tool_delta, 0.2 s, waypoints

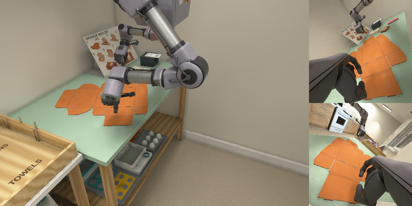R -219 599 1423, -5 98 -17, -27 -18 -95, 10, tips 16 29 108, 22 63 109, 5 44 74, -11 40 66, -27 37 60. L -199 599 899, -6 99 16, 34 17 -93, 10, tips 16 -29 109, 22 -64 109, 5 -44 75, -11 -40 66, -27 -38 59. Base. Camera 1430, 0 53 84, 100 1 0

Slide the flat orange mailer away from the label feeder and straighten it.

R499481540500500501501t500500500i500500500m500500501r500500499l500500500 L498516541500500500499t500499500i500500500m500500500r500500500l500500501 B500500500
